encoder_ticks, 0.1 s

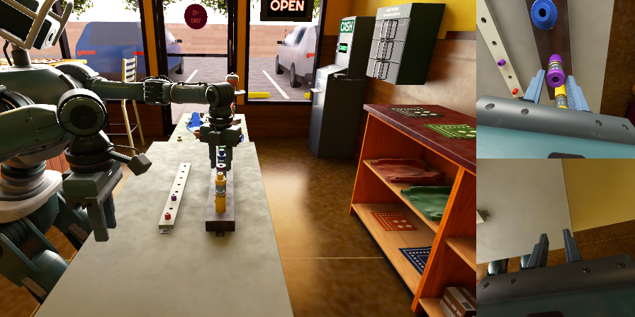R joints 115 83 -102 110 -83 101 -153, 374 -419 185, 0 0 -100, 0 -100 0, 26. L joints 90 -11 -78 37 80 -97 116, 567 -56 140, 0 0 -100, 93 -37 0, 37. Torso joints 375. Base. Camera 591 -853 506, 3 92 -40, 100 -3 2
3358,2994,891,3296,1106,3202,306,26,3070,1922,1164,2471,2956,941,3365,37,375,0,0,2048

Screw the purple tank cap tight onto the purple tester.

3349,2994,902,3296,1106,3204,306,26,3078,1921,1147,2466,2975,946,3682,37,375,0,0,2048
